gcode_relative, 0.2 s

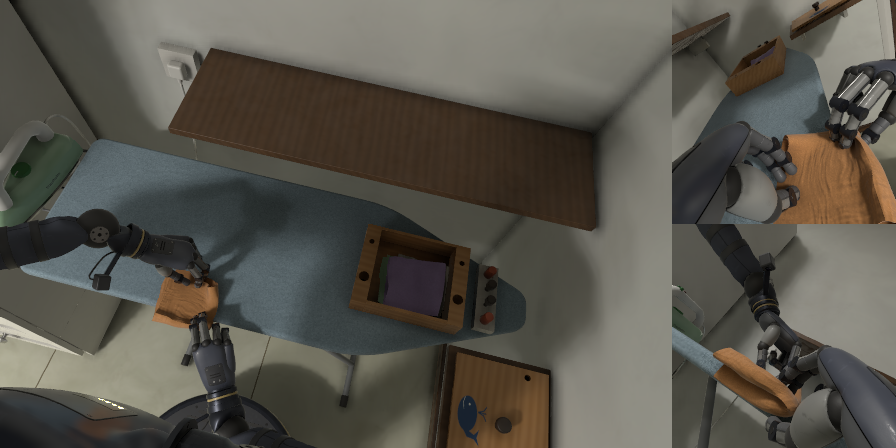R 320 16 871, 77 44 -45, 39 22 89, 28, tips 16 27 124, 23 70 125, 6 70 126, -10 40 66, -21 39 59. L 404 67 898, -9 -21 -97, -28 94 -17, 10, tips 15 -35 124, 24 -59 125, 6 -59 125, -10 -40 66, -21 -39 60. Base. Camera 120 -253 1833, 47 5 -88, 22 -97 7

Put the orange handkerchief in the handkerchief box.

T1 G91 G1 X-0.8 Y0.4 Z1.9 A0.3 B-1.0 C0.4 S30.5
T2 G91 G1 X0.0 Y0.0 Z0.0 A0.0 B0.0 C0.0 S10.5
